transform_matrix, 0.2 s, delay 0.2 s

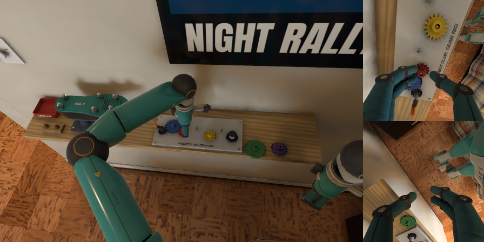R 313 -138 976, 1 3 -100, -83 55 1, 27, tips 0 -22 145, 12 22 147, -12 22 147. L 547 230 914, 1 8 -100, -100 -8 -1, 23, tips 0 21 145, 12 -19 146, -12 -20 146. Camera 124 134 1663, 51 13 -85, 6 -99 -11
right matrix: -0.554 -0.833 0.006 0.313 -0.832 0.554 0.035 -0.138 -0.032 0.015 -0.999 0.976; gripper: 0.027; thumb: 0.000 -0.022 0.145; index: 0.012 0.022 0.147; middle: -0.012 0.022 0.147
left matrix: 0.085 -0.996 0.006 0.547 -0.993 -0.085 0.083 0.230 -0.082 -0.013 -0.997 0.914; gripper: 0.023; thumb: 0.000 0.021 0.145; index: 0.012 -0.019 0.146; middle: -0.012 -0.020 0.146

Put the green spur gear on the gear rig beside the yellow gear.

right middle: -0.012 0.021 0.147
left matrix: 0.034 -0.999 0.004 0.528 -0.998 -0.034 0.060 0.153 -0.060 -0.006 -0.998 0.929; gripper: 0.027; thumb: 0.000 0.023 0.145; index: 0.012 -0.022 0.146; middle: -0.012 -0.021 0.146
